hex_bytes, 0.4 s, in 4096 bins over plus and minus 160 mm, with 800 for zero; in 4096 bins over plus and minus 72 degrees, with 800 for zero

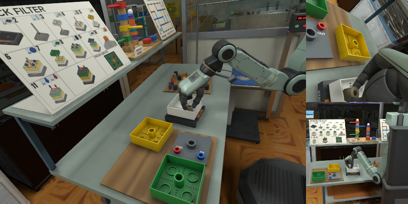R 114 409 630, -6 97 22, -97 -1 -25, 10, tips 20 35 149, 21 73 151, 8 54 76, -14 51 68. Base. Camera 494, -6 50 86, 99 12 0

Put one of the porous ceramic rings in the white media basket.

80D806840800800800FFF800800800800800800800800800800800800800800800
